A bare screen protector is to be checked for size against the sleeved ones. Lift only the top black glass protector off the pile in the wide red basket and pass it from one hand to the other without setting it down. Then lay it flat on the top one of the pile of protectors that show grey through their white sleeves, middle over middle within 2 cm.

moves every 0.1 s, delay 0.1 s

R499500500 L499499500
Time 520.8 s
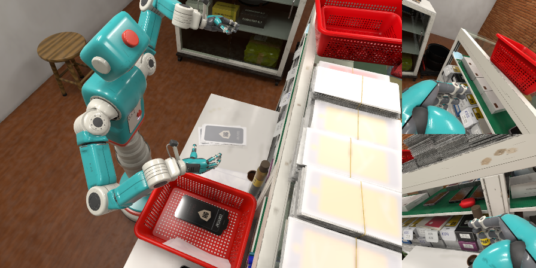C555 R504652342538536585591503459063t510492581i514569582m503570583r492570580l481569568e431671315 L525614434582521447452476416064t510508581i514431582m503430583r492430580l481431568e456616476

L499498501
Re500498502 L498495501e501495499
R499500501e498496503 L498491501e501490499
Re496493503 L498487500e500485499
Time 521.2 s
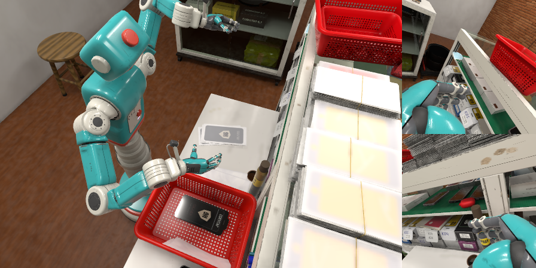C555 R504652342538536585591503459063t510492581i514569582m503570583r492570580l481569568e431671315 L525613434582521447452476416064t510508581i514431582m503430583r492430580l481431568e456615476

Re495492504 L498484500e500482498
Re494490505 L498482501e500479499
Re494489506 L498480501e500478499
Re494488506 L499480500e500477498
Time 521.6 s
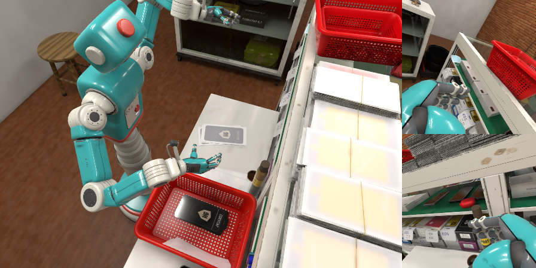C555 R504652342538536585591503459063t510492581i514569582m503570583r492570580l481569568e429667316 L525606434582521447452476416064t510508581i514431582m503430583r492430580l481431568e456609476

Re495488506 L499480500e500477498
Re495488506 L499481500e500478498
Re496489505 L499483501e501480498
R498499500e498491504 L499485501e501484498
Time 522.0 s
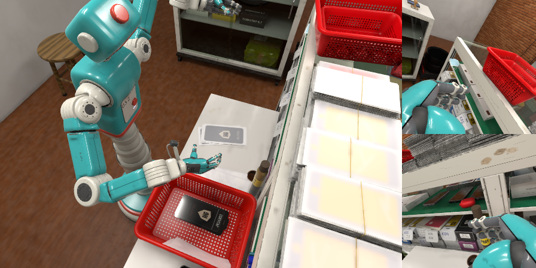C555 R504652342538536585591503459063t510492581i514569582m503570583r492570580l481569568e426662318 L525598434582521447452476416064t510508581i514431582m503430583r492430580l481431568e455599476

Re499494503 L499489500e501488498
R499498500 L499493500e501492498
L499497500
hold
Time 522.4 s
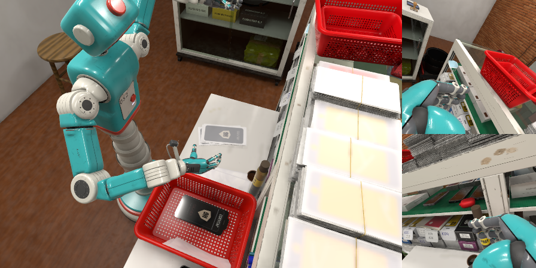C555 R504652342538536585591503459063t510492581i514569582m503570583r492570580l481569568e424660320 L525594434582521447452476416064t510508581i514431582m503430583r492430580l481431568e455594476

hold
hold
hold
L500503502496500502500
L502511504489499506500
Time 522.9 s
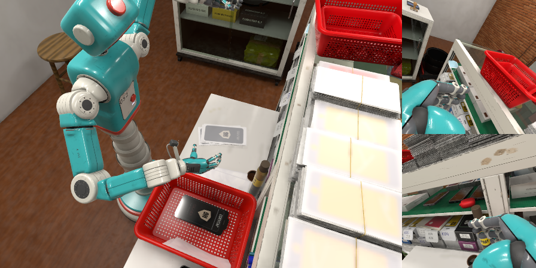C555 R504652342538536585591503459063t510492581i514569582m503570583r492570580l481569568e425659320 L525595434582521447452476416064t510508581i514431582m503430583r492430580l481431568e455594476

L503521507481497512500e505506504
R499500501 L504531508471495519500e505508505
L503539507461493525500e507513507
L502547504453490530500e510519508
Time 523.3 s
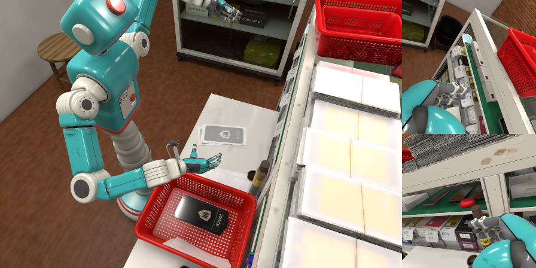C555 R504652342538536585591503459063t510492581i514569582m503570583r492570580l481569568e424659320 L527605436580520444465440428064t510508581i514431582m503430583r492430580l481431568e456597478

L499552500446486536500e511523508
L495554494441481542500e512526508
L491552488438477549500e513529507
L489549482437475555500e514531505
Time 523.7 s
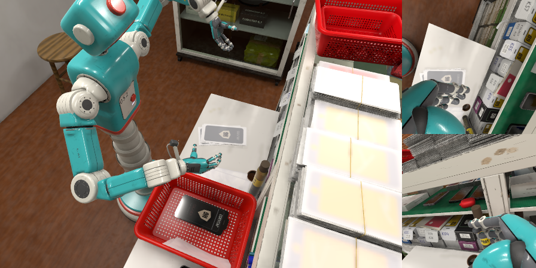C555 R504652342538536585591503459063t510492581i514569582m503570583r492570580l481569568e424659320 L527627435582521447521402495064t510508581i514431582m503430583r492430580l481431568e460607482

L488543477437472560500e514534503
L488536474439471566500e514538501
L489529473443473570500
L492525474447475572500
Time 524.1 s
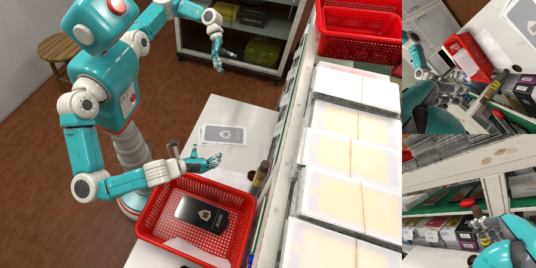C555 R504652342538536585591503459063t510492581i514569582m503570583r492570580l481569568e424659320 L523644425573547450563484576064t510508581i514431582m503430583r492430580l481431568e465621483

L496522476452478573500e511537493
L499520478456481571500e511533490
L502519480461485567500e509530489
L503520483467488562500e508528488
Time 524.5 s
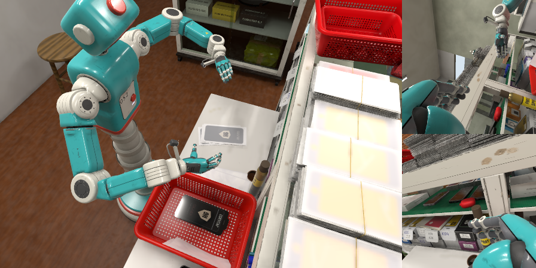C555 R504652342538536585591503459063t510492581i514569582m503570583r492570580l481569568e424659320 L522654415530562427501576565064t510508581i514431582m503430583r492430580l481431568e470635481

L504520485472491555500e507524488
L504519487477493546500e505520489
L503516490482494536500e505516490
L501512493488496526500
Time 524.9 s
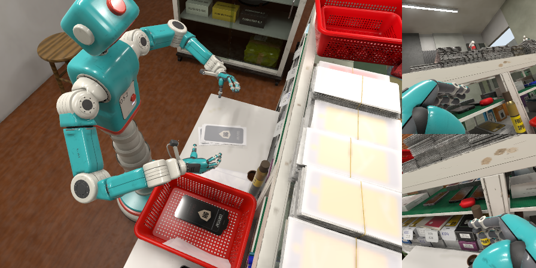C555 R504652342538536585591503459063t510492581i514569582m503570583r492570580l481569568e424659320 L523662408500540408436570531064t510508581i514431582m503430583r492430580l481431568e473645476

L500507496493498516500
L499503498497499507500
hold
hold
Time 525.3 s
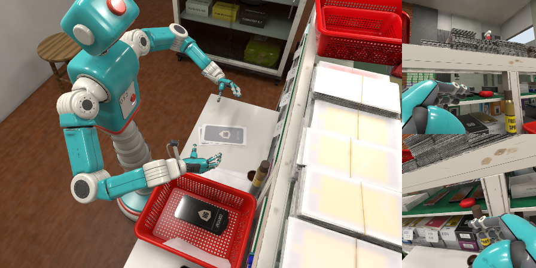C555 R504652342538536585591503459063t510492581i514569582m503570583r492570580l481569568e424659320 L524665407495531405421558522064t510508581i514431582m503430583r492430580l481431568e473648474

hold
hold
L498498500500500500500
L497498500
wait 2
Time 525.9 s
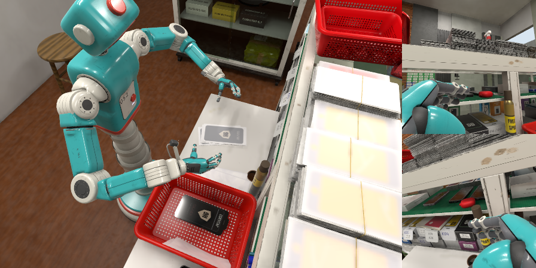C555 R504652342538536585591503459063t510492581i514569582m503570583r492570580l481569568e424659320 L523665406495531405421558522064t510508581i514431582m503430583r492430580l481431568e473648475

hold
Rt502501500i500501500
Rt518512502i501504498m500504500r500501500
Rt535531495i502515492m500513497r499508497l499502499
Rt537549482i503522486m500524490r498517492l497505496
Rt516558470i503520485m500522489r497519489l494509492
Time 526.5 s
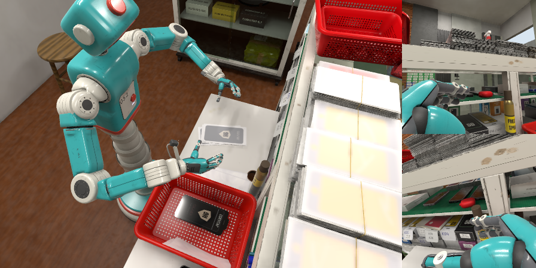C555 R504652342538536585591503459058t538511581i515578578m503579581r491575579l481570567e424659320 L523665406495531405421558523064t510508581i514431582m503430583r492430580l481431568e473648475

Rt493548472i502510491m500514491l494510490
Ri501504496m500508493r499507494l495507493
Rt488511494i500502498r499505495
Rt494504499i500502498m500503497r500504496l499502497
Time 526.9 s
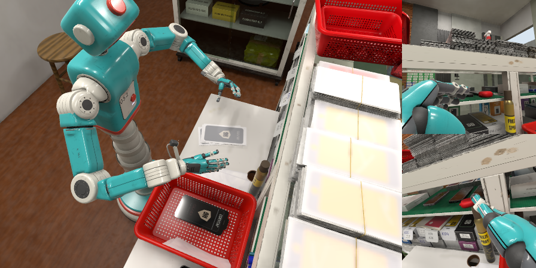C555 R504652342538536585591503459020t541566550i518593566m502599569r489592568l475578560e424659320 L523665406495531405421558523064t510508581i514431582m503430583r492430580l481431568e473648475

Ri500502498
R498501505499499503500
R497505513498496508500i500501498
R494511522495494515500e509491496
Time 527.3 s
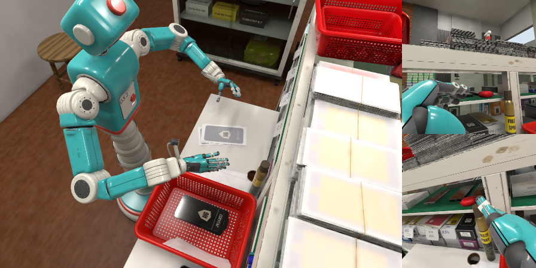C555 R504653344535538586591505460020t537568549i518595564m502601567r489596565l474579559e425659320 L523665406495531405421558523064t510508581i514431582m503430583r492430580l481431568e473648475

R490516526492494522500e511486494
R486522525488497527500i500501499e513482493
R481527518484502530500e513480493
R477529507480509530500l500500499e511478492
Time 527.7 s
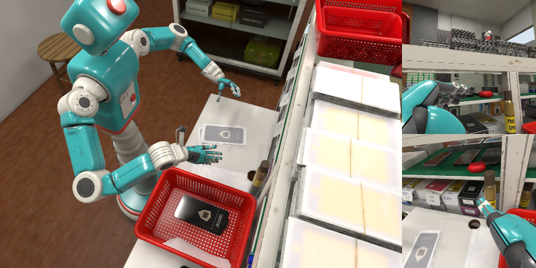C555 R500661353515557581588530463019t537568549i517594565m502601567r489596565l474579559e428654317 L523665407495531405421558522064t510508581i514431582m503430583r492430580l481431568e473648475

R475527495476515528500i500501498e511477493
R475523484474521523500e509477494
R476517476474523517500l499503496e506478495
R478511473476523511500i500501499e503481495 L498499500
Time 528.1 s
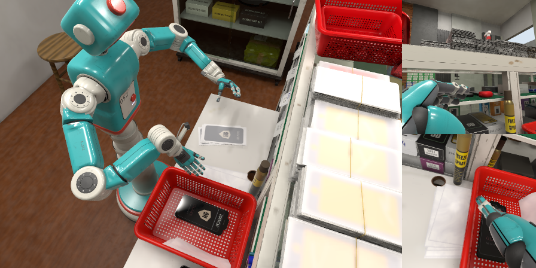C555 R490672349505584554561541432019t537568549i517594565m502601567r489596565l475578560e432645314 L523665407496531405421558522064t510508581i514431582m503430583r492430580l481431568e473648475

R481506474479521506500e502485497
R485502480484516503500e501489498
R490500487490510501500i500501499e501493499
R495500494
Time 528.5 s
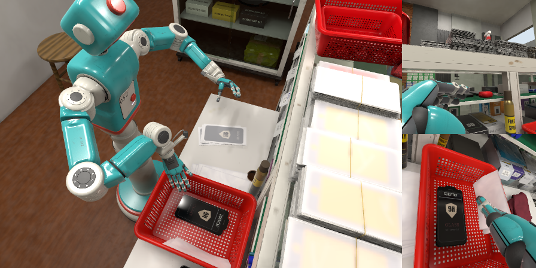C555 R483675339509596528536523410020t537568549i517595563m502601567r489596565l474580558e432638312 L523664407495531405421558522064t510508581i514431582m503430583r492430580l481431568e473648475

R498500499498501500500
hold
R499499500500500500500
R499499500
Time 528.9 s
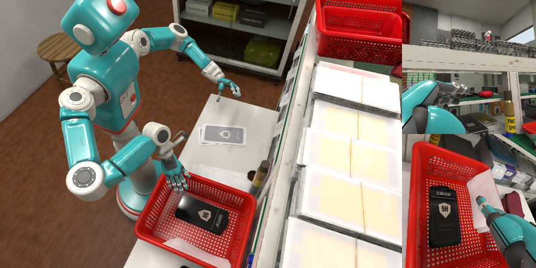C555 R482675338509596525534520408020t537568549i517596563m502601567r489596565l474580558e432637312 L523664407495531405421558522064t510508581i514431582m503430583r492430580l481431568e473648475

hold
R499501503503500500500
R499502508507502500500
R499503514513504500500e502500501
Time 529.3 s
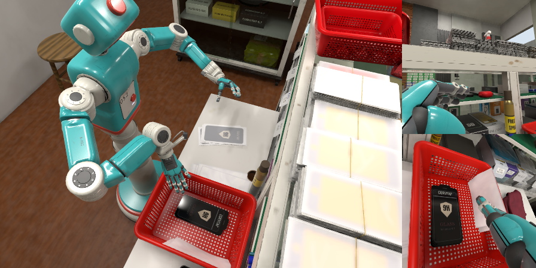C555 R482675339509596528534523409020t537568549i517596563m502601567r489596565l474580558e432637312 L523664407495531405421558523064t510508581i514431582m503430583r492430580l481431568e473648475

R498504521519507500500e501499500
R498503527525510501500e501499500
R497501534531514503500e503500501
R497498539537519506500e503501501
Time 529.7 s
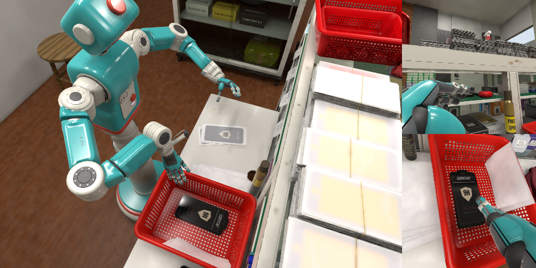C555 R482677349513584553523550416020t537568549i517596563m502601567r489596565l474580558e432637312 L523664407495531405421558523064t510508581i514431582m503430583r492430580l481431568e473648475

R497492542542524509500e502501501
R499484543547529513500e501502501
R501477543550534519500e502501501
R505470539553538526500e502502501
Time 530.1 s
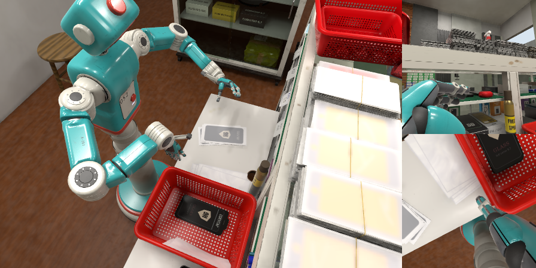C555 R482671368531542585488591460020t537568549i517596563m502601567r489596565l474580558e433638313 L523664407495531405421558522064t510508581i514431582m503430583r492430580l481431568e473648475

R511464532556542533500e502502501
R518460522558545540500e502502501
R525461511559546547500e502502501
R530465499561546552500e503502502
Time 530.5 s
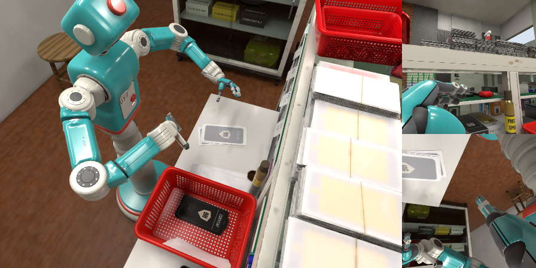C555 R490656379572502569448567553020t537568549i517596563m502601567r489596565l474580558e434638313 L523665407495531405421558522064t510508581i514431582m503430583r492430580l481431568e473648475

R534473487563547556500e501503501
R535482476565547558500
R531492468564547555500
R524502463559546550500
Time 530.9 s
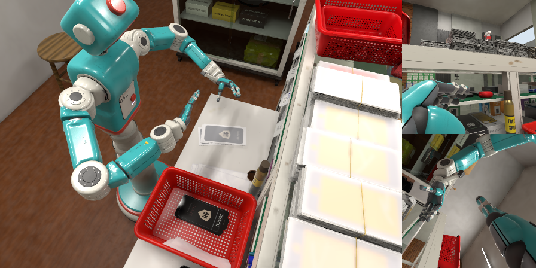C555 R505647372592533522492460592020t537568549i517596563m502601567r489596565l474580558e434638313 L523664407495531405421558522064t510508581i514431582m503430583r492430580l481431568e473648475

R516511461555545546500
R507519462551545542500e499502500
R497526465546546539500e500500500
R488529468541546537500e500498499
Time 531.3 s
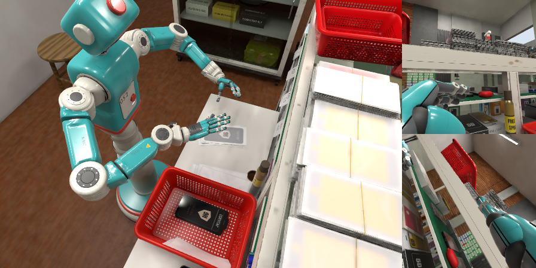C555 R510654356565575512572434521020t537568549i517596563m502601567r489596565l474580558e433638313 L523665407495531405421558523064t510508581i514431582m503430583r492430580l481431568e473648475

R481530471535545534500e500498499
R475529475529543531500e501497500
R470526479523540528500
R468522483517537525500
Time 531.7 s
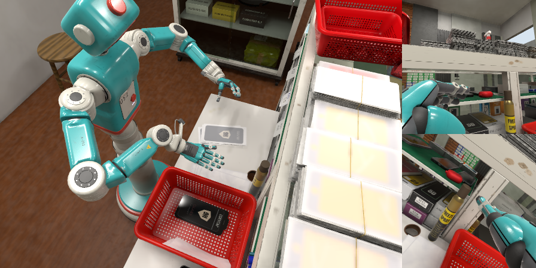C555 R501666345534591522582482446020t537568549i517596563m502601567r489596565l474580558e433637312 L523664407496531405421558522064t510508581i514431582m503430583r492430580l481431568e473648475

R468517487512533522500
R470513489508528520500
R474509491504522516500e502496500
R478506494502517513500
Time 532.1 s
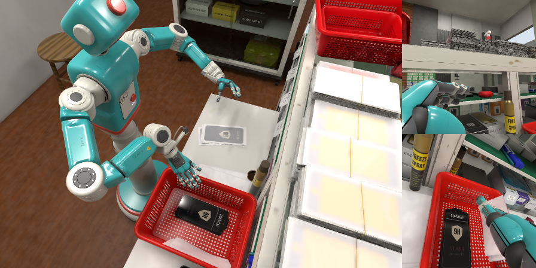C555 R488674340516595526551515415020t537568549i517596563m502601567r489596565l474580558e432638312 L523665407495531405421558523064t510508581i514431582m503430583r492430580l481431568e473648475

R483503496501513509500
R489501498501508506500
hold
R498500499
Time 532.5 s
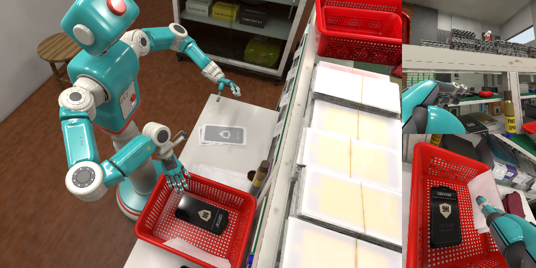C555 R482675338509596526534521408020t537568549i517596563m502601567r489596565l474580558e432637312 L523664407495531405421558523064t510508581i514431582m503430583r492430580l481431568e473648475

hold
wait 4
R498499500
hold
hold
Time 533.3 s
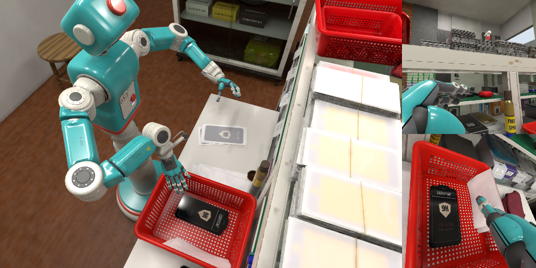C555 R482675338509596526534521408020t537568549i517596563m502601567r489596565l474580558e432637312 L523664407495531405421558523064t510508581i514431582m503430583r492430580l481431568e473648475

R500506500
R501514499
R503525499
R504534498
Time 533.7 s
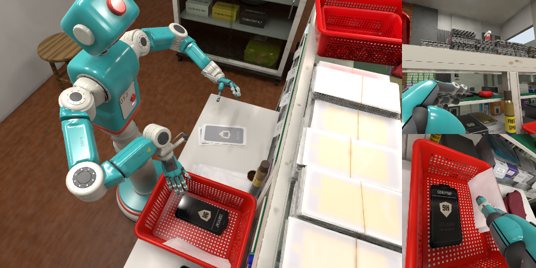C555 R483678338509596526534521408020t537568549i517596563m502601567r489596565l474580558e432638312 L523664407495531405421558523064t510508581i514431582m503430583r492430580l481431568e473648475

R504540498
R504542497499501500500
R505541498
R505538498
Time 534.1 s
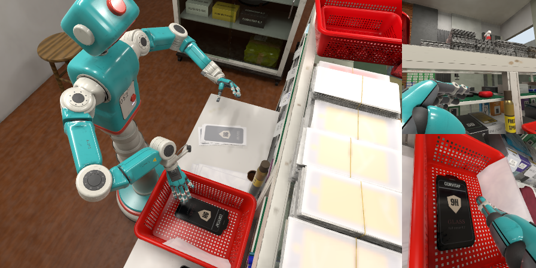C555 R485694337509596525534521408020t537568549i517596563m502601567r489596565l474580558e433645315 L523664407496531405421558523064t510508581i514431582m503430583r492430580l481431568e473648475

R503529498500500499500
R501520498e505506505
R500510499
hold
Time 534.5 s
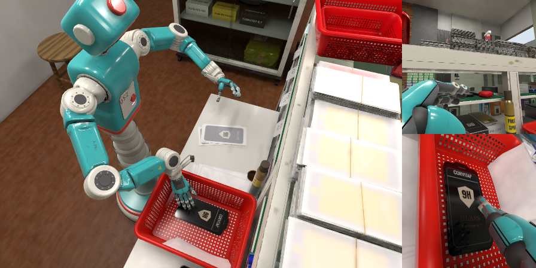C555 R487707336509596525534520408020t537568549i517596563m502601567r489596565l474580558e435650318 L523664407496531405421558523064t510508581i514431582m503430583r492430580l481431568e473648475

hold
hold
R498505498
R497510496
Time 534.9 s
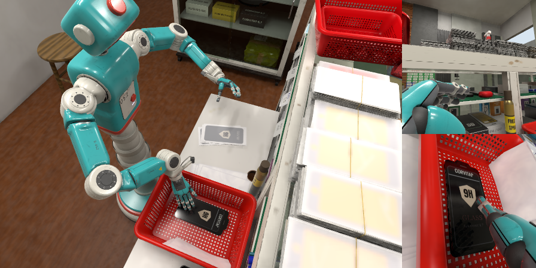C555 R487708336510596525534520408020t537568549i517596563m502601567r489596565l474580558e435650318 L523664407495531405421558522064t510508581i514431582m503430583r492430580l481431568e473648475

R496513495
R496512495
R497508497
hold
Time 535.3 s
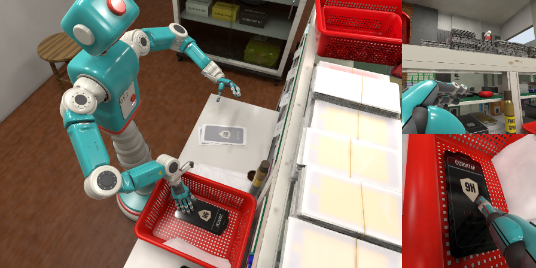C555 R486713334509596525534520408020t537568549i517596563m502601567r489596565l474580558e434652318 L523664407495531405421558523064t510508581i514431582m503430583r492430580l481431568e473648475

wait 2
Rm500498502
hold
Rm500498502
Rm500498502
Rm500498502
Rm500498502
Rm500498502
Rm500498502
Rm500498502
